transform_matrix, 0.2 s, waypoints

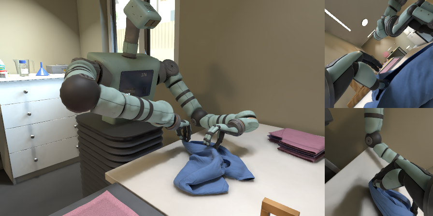R 386 38 42, 2 31 -95, 8 95 31, 0, tips 14 35 105, 18 42 105, 3 40 107. L 523 -1 69, -12 -70 -71, 12 70 -71, 34, tips 13 -16 104, 18 -63 105, 4 -63 105. Base. Camera 863 -608 366, -66 71 -23, 73 68 1
right matrix: -0.996 0.082 0.024 0.386 0.086 0.947 0.310 0.038 0.003 0.311 -0.950 0.042; gripper: 0.000; thumb: 0.014 0.035 0.105; index: 0.018 0.042 0.105; middle: 0.003 0.040 0.107
left matrix: -0.985 0.123 -0.121 0.523 0.173 0.696 -0.697 -0.001 -0.001 -0.707 -0.707 0.069; gripper: 0.034; thumb: 0.013 -0.016 0.104; index: 0.018 -0.063 0.105; middle: 0.004 -0.063 0.105
base: 0.000 0.000 0.000

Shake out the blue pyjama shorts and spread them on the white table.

right matrix: -0.996 0.081 0.024 0.386 0.085 0.947 0.310 0.038 0.003 0.311 -0.951 0.042; thumb: 0.017 0.064 0.088; index: 0.015 0.022 0.095; middle: 0.005 0.027 0.099
left matrix: -0.985 0.124 -0.121 0.522 0.173 0.696 -0.697 -0.008 -0.002 -0.707 -0.707 0.068; gripper: 0.035
